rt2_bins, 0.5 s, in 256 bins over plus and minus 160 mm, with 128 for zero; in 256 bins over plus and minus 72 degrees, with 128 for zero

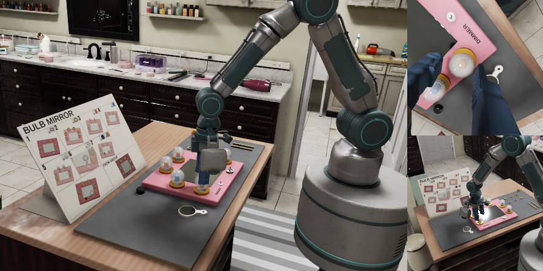R 330 381 92, 0 1 -100, -81 58 0, 54. Base. Camera -321 1061 609, 65 -67 -37, -70 -71 6

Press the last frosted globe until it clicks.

0 148 113 133 128 128 128 103 128 128 128
